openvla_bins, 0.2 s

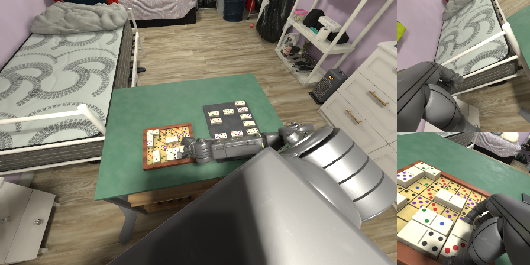R -74 84 720, -37 56 74, -17 -82 54, 38, tips 13 5 104, 12 73 106, 6 38 53, -9 36 47, -18 35 43. L -517 123 256, 0 55 84, 57 69 -45, 81, tips 13 10 103, 18 -89 104, 3 -90 105, -11 -90 102, -24 -88 86. Base. Head -35 57. Camera 1417, 0 -55 -84

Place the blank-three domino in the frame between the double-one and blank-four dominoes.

129 130 131 128 128 128 116 127 118 128 128 138 128 128 128 128 128 128 128 128 128 128 128 128 128 128 128 128 255 128 128 128 128 128 128 128 128 128 128 128 128 128 128 128 128 128 128 128 128
